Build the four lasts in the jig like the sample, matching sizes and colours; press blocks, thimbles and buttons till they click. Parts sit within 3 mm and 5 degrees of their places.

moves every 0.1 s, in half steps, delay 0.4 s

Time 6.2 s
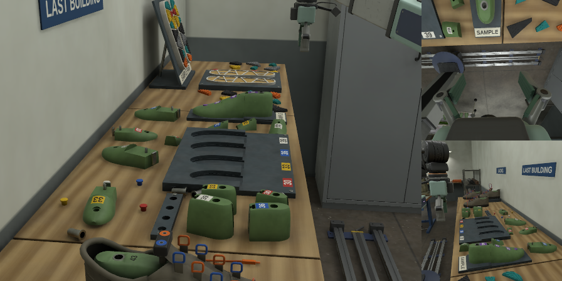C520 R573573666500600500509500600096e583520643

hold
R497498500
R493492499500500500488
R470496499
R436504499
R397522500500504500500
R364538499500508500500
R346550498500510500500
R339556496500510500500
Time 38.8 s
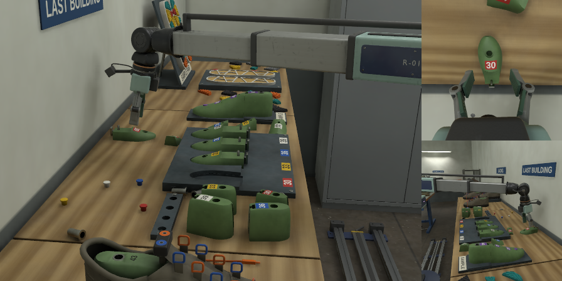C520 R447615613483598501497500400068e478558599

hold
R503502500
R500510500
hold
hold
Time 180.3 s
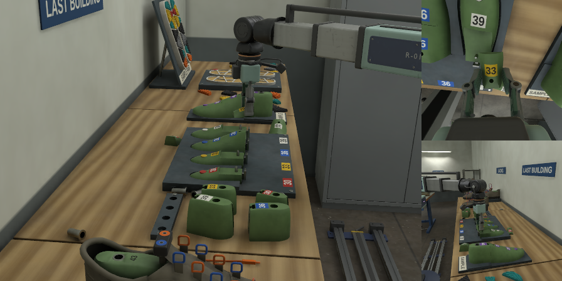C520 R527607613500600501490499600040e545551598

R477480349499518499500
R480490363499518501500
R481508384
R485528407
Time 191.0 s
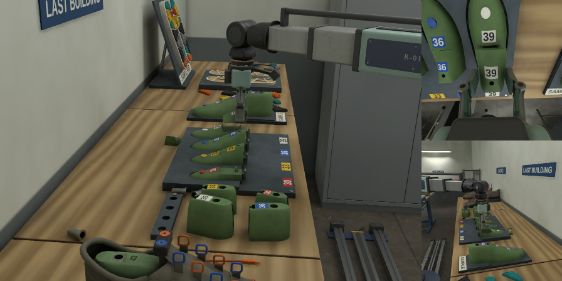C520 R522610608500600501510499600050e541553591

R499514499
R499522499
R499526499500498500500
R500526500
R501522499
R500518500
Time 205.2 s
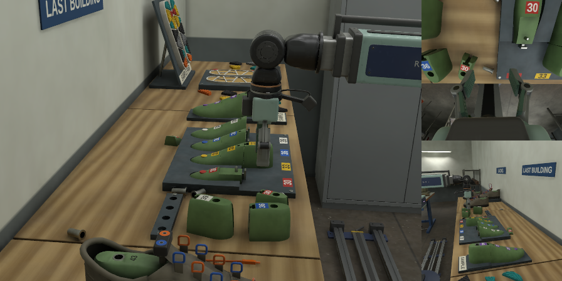C520 R529604510500600501504499600065e553548510

R499520404
R499522435
R500520463
R500516483
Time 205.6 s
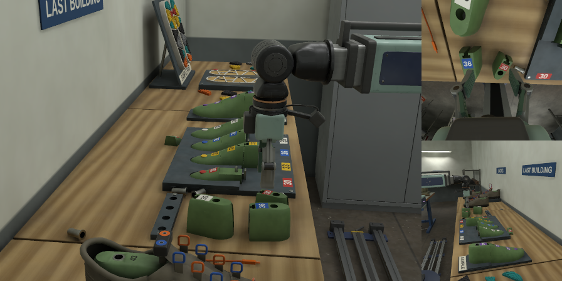C520 R528605489500600501501499600065e553549490

R500510494500500500500
hold
hold
hold
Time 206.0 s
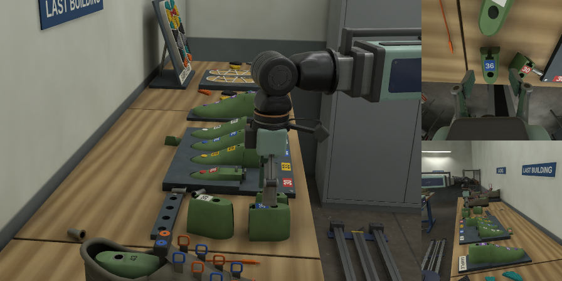C520 R528609476500600500500500600065e552551480

R500504500
R500512500
R500532500
R500550500
R500564500
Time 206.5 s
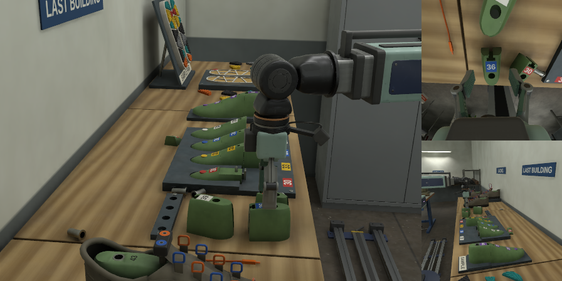C520 R528610476500600500500500600065e552552480

R499568499
R499556499
R500538500500500500460
R503520500500500500460
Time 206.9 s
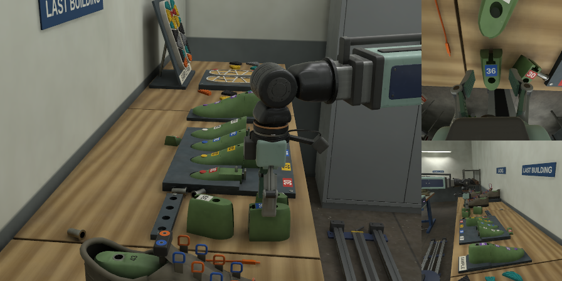C520 R528615476500600500500500600065e552555480

R503508500500500500460
R503504500500500500460
R501502499500500500490
R501502499500500500490
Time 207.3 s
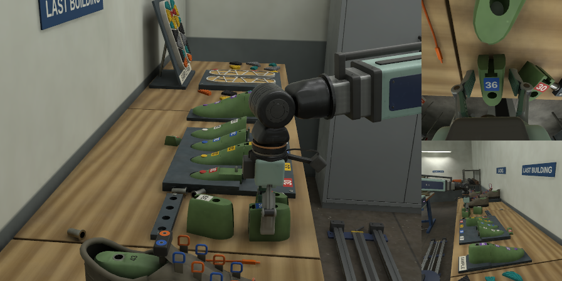C520 R528623475501600501500499600058e552563480

R500502500500500500490
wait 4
R500494500
R501482501
R501446504
R503412514
R504394554500502500500
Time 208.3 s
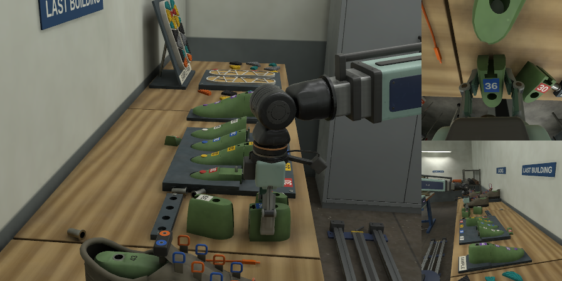C520 R528623475500600501500499600046e552563480

R506400598
R507424639500504500500
R509450663500504500500
R511470675500504500500
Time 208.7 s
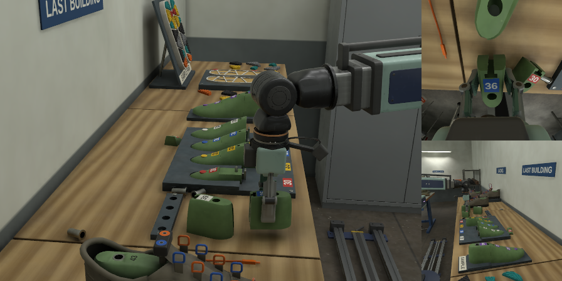C520 R528615476500600500500500600046e553558480

R511480681501504499500
R511484684503504500500
R511486684503504500500
R511488684503504500500
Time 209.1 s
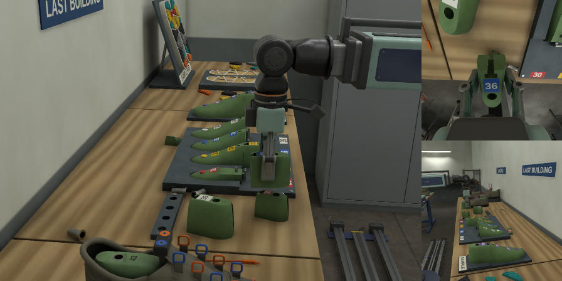C520 R529603497500600500501500600046e554548495

R510488685501504499500
R510488685501504499500
R509488682503506500500
R511494675503506500500
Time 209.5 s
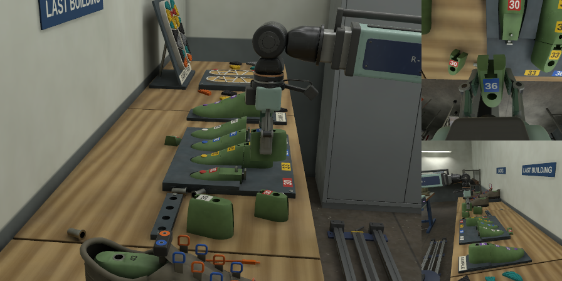C520 R531601525500600500504500600046e555545517

R509500663503506500500
R508512641
R504526619
R503544589
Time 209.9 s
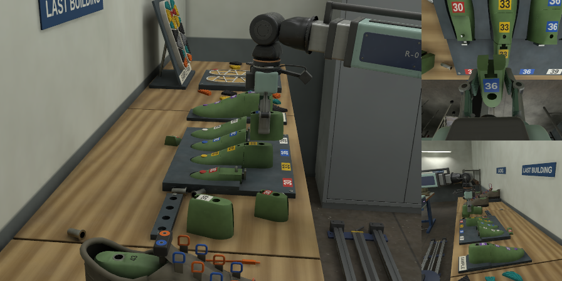C520 R533599554500600500506500600046e555544540

R502558564
R502554538
R502542518500500500500
R502524507
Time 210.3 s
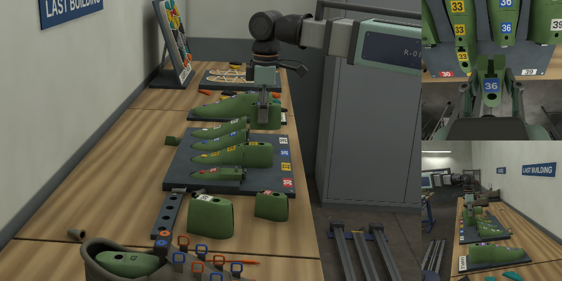C520 R534601575500600500508500600046e555544559

hold
R500504500
hold
hold
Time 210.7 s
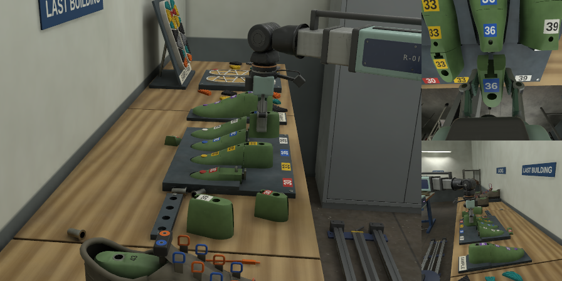C520 R535608582500600500508500600046e554551566

R494504500
R489508500
R486512500
R489514500
R492518500
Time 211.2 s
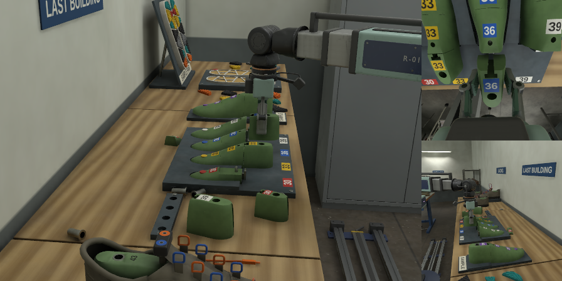C520 R535610582500600500508500600046e554553567

R497520500
R499520499
R500518500
hold
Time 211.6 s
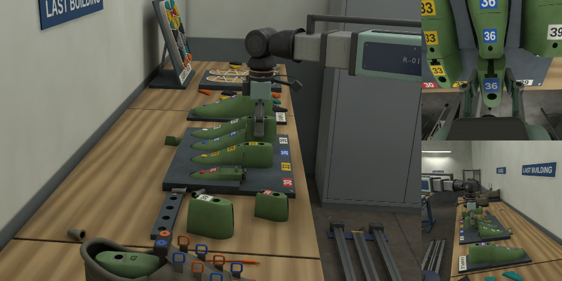C520 R533612582500600500508500600046e553554567

R500506500
hold
hold
hold
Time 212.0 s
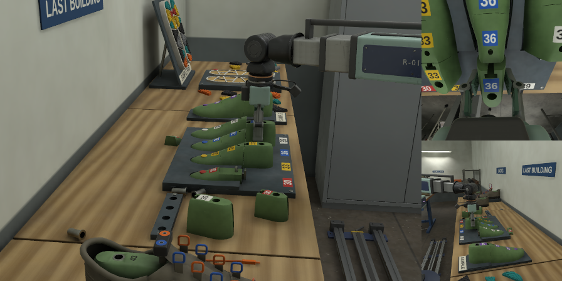C520 R533615582500600500508500600046e552557567

R500502500
R500506500
R500514500500502500500
R500520500
R500522500
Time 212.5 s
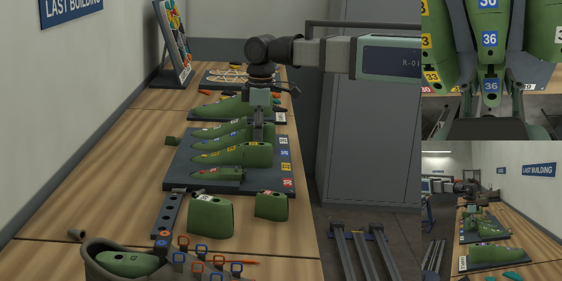C520 R533616582500600500508500600046e552557567

R500516500500502500500
R500510500
R500504500501502501514
R500504500
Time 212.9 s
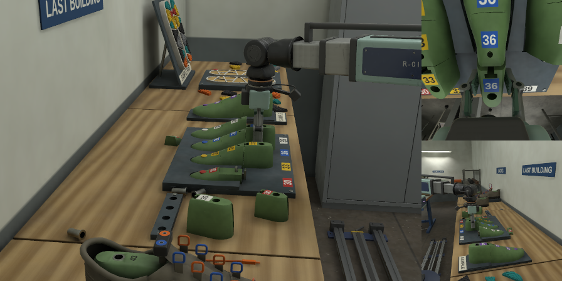C520 R532618582500600500509500600046e552559567

hold
R500502500500500500500
hold
hold
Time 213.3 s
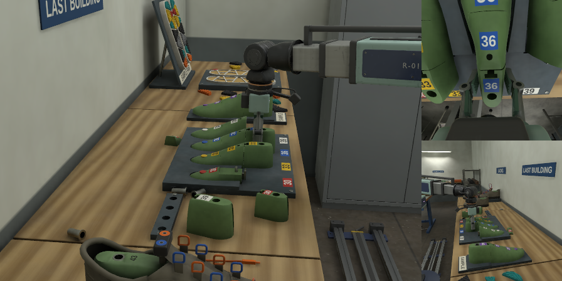C520 R533620582500600500510500600046e552561567

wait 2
R500494500
R500482500
R499452496
R497424486500500500511
R487412451500502500500
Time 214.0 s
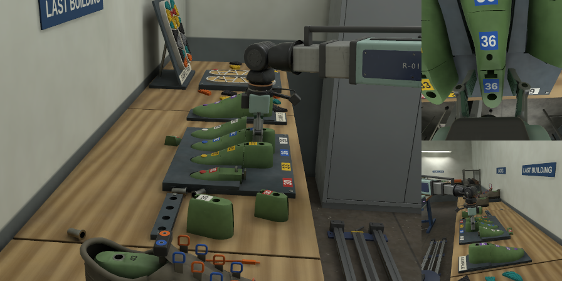C520 R533620582500600501510499599060e553561567

R473416413500506500500
R463440375500510500500
R456464353499514499500
R453484342499516499500
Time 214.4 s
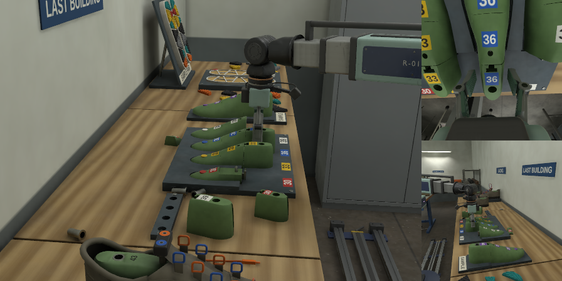C520 R532614581500600501510499599060e553556566

R451496338499518499500
R451500335500516500500
R451502335500516500500
R451504335499516501500
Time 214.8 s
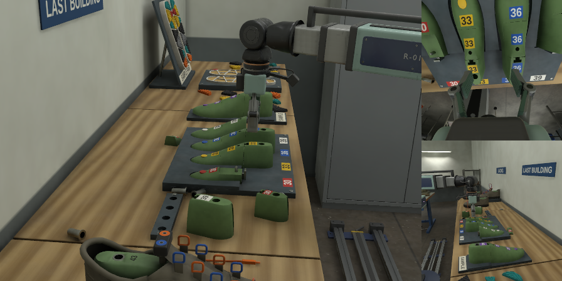C520 R528604568500600501513499599071e549547552

R451504335497516500500
R451504335497516500500
R451504335497516500500
R450504337499516501500
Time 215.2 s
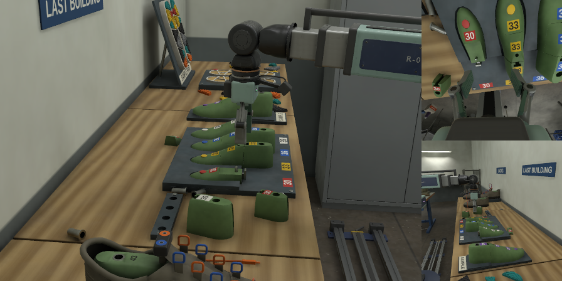C520 R519603540501600501523498597071e543547531

R451506341499516501500
R456506353500516500500
R460510372499514499500
R467514393497510500500
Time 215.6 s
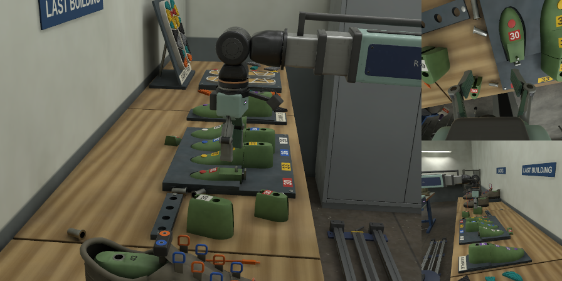C520 R512603514501600501532499595071e536547511

R473518413497506500500
R482520441
R490520465
hold
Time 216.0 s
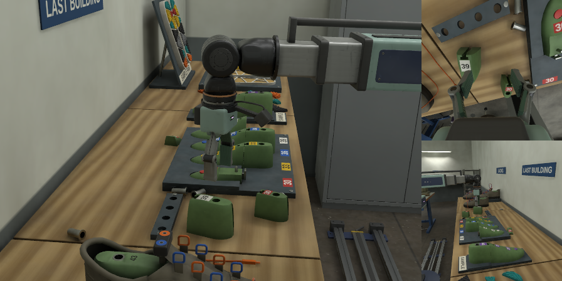C520 R504604491501600501540498592071e529548491

hold
hold
hold
hold
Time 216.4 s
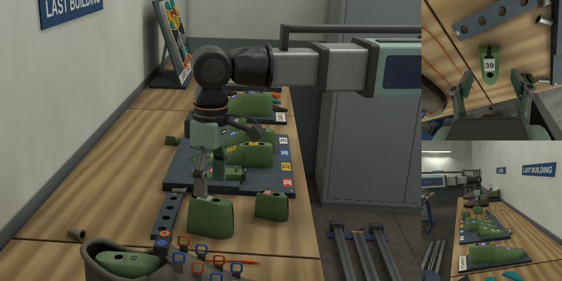C520 R501607480501600500542499591071e525550483

R500506500
R500514500
R499536501500502500500
R499554501
R499570501
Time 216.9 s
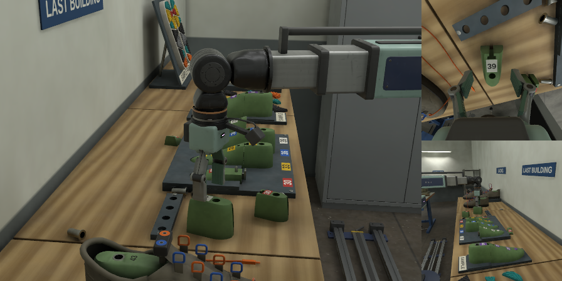C520 R501608479501600500542500591071e525551482

R499574501
R500560500
R500542500500500503460
R503522500500500503460
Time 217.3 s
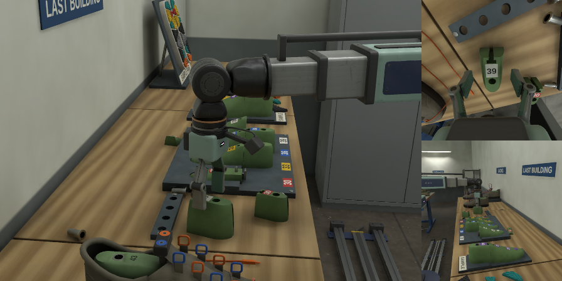C520 R500614479501600500543499590071e525555482

R503510500500500500460
R503504500500500500460
R501502499500500500490
R501502499500500500490
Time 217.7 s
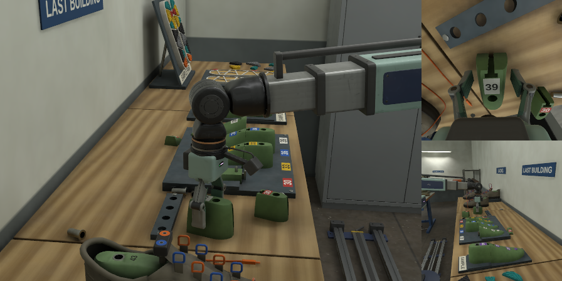C520 R500623479501600500543500590066e524563482

R501502499500500500490
hold
hold
hold
hold
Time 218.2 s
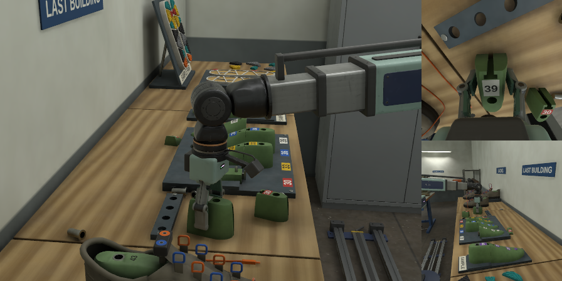C520 R500623479500600500543500590052e525564482

R500494500
R501482501
R504450515
R510420535
R522408575500496500500
R533416613500492500500
R542436647500488500500
R547456663501486499500
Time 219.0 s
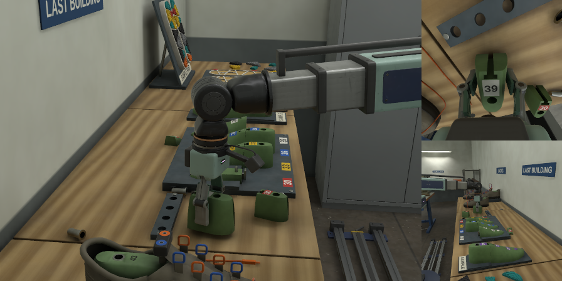C520 R501620480500600500543500590052e525562483

R549468670501486499500
R549474673501486499500
R550476675501486499500
R550476675501486499500
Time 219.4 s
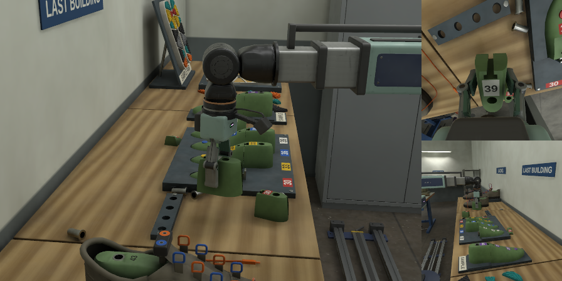C520 R505608494500600500540500592052e530551495

R549478676501486499500
R549478676501486501500
R549478676501486501500
R549476676503488500500
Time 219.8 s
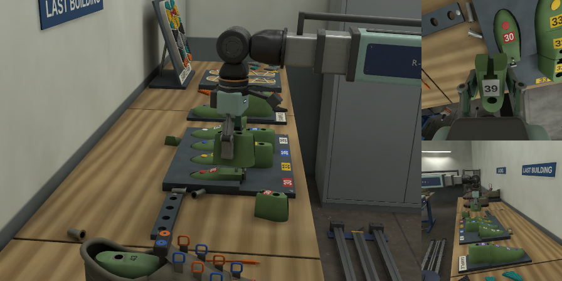C520 R514603524500600499532500595052e537547517

R549476676501488499500
R549478676501486499500
R549478676501486499500
R549480670501486499500
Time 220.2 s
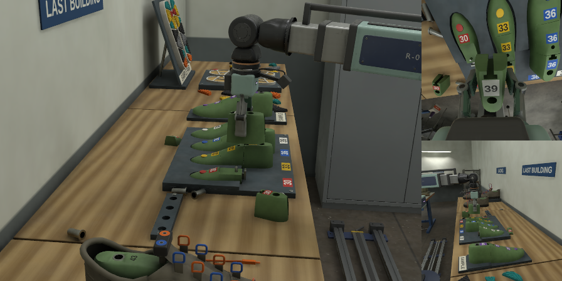C520 R521600551500600499524501597052e544545539

R543490656501486499500
R539502638501486499500
R530520613
R524538590
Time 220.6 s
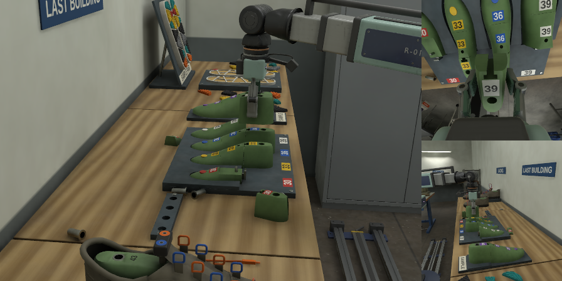C520 R529596579500600499517501598052e549542562

R516558561
R510570535
R504564515
R502548507
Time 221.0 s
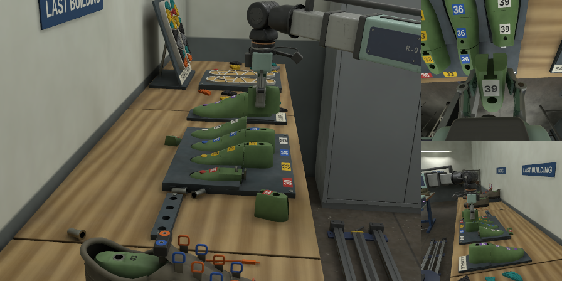C520 R535597600501600500511500599052e553541582

hold
hold
hold
R501500499
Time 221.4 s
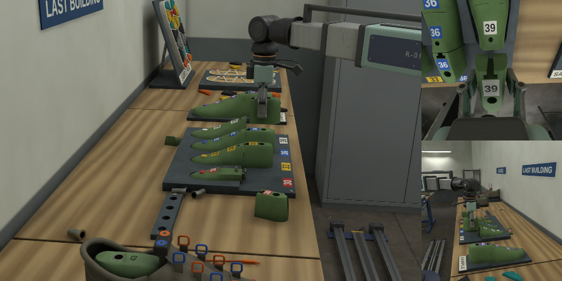C520 R537607606501600500510500599052e554549588

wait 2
R500498500
hold
R494500500500500503500
R489504500501502504500
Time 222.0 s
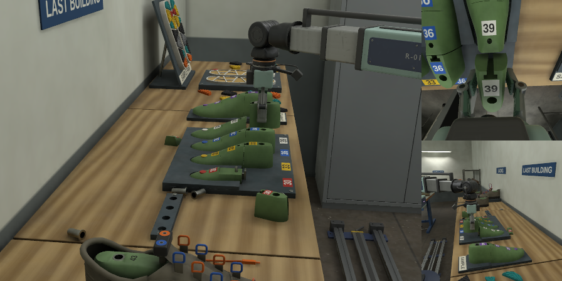C520 R537610606501600500510500599052e554552588

R486508500
R489512500
R492516500
R497520500
R500520500
R500518500
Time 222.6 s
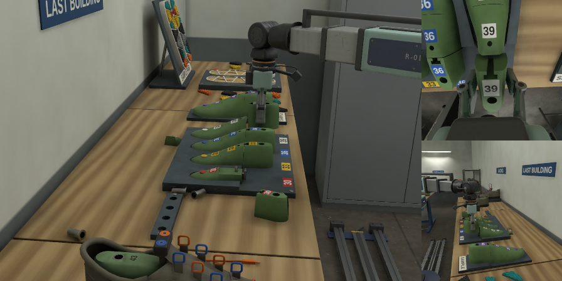C520 R536610606499600500511500599052e554553588

R500512500
hold
hold
hold
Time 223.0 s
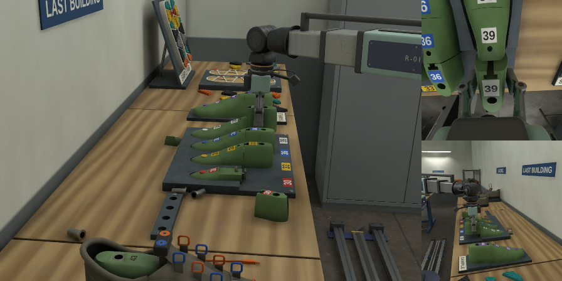C520 R535613606499600501511499599052e553555588

R500502500
R500508500
R501516501500498500500
R503524500
R503524500
